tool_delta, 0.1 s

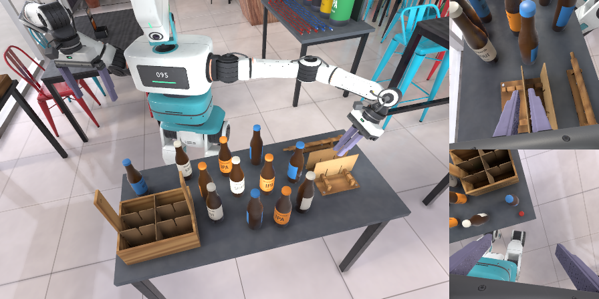R -480 483 741, 0 100 0, -98 0 22, 128. L 399 768 687, -45 89 -9, -22 -1 98, 18. Base. Camera 936, -5 73 68, 100 7 0

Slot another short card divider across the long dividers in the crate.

R500500500 L484499512500499502500 B500500500
